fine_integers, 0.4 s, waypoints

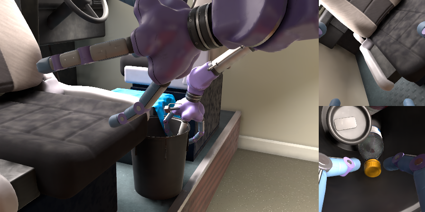R 608 -334 196, 26 -11 -96, 6 -99 13, 62, tips 0 -41 179, 41 0 179, 0 41 179, -41 0 179. L 587 387 630, 93 -23 -29, -25 -97 -2, 195, tips 0 110 179, 110 0 179, 0 -110 179, -110 0 179. Camera 340 872 713, 27 -91 -30, -96 -29 1
60768,-33428,19598,29942,1178,3903,6199,0,-4097,17862,4096,10,17905,-2,4062,17886,-4059,11,17869,58657,38743,63015,24022,-3217,17857,19540,0,10979,17881,10986,-1,17877,0,-10987,17877,-10987,0,17877

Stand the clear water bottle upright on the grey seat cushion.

60832,-33459,19371,29944,1174,3891,5662,0,-3558,17865,3490,10,17907,-2,3474,17891,-3527,11,17875,58659,38752,63011,24016,-3222,17854,19540,0,10979,17881,10987,-1,17877,0,-10987,17877,-10987,0,17877
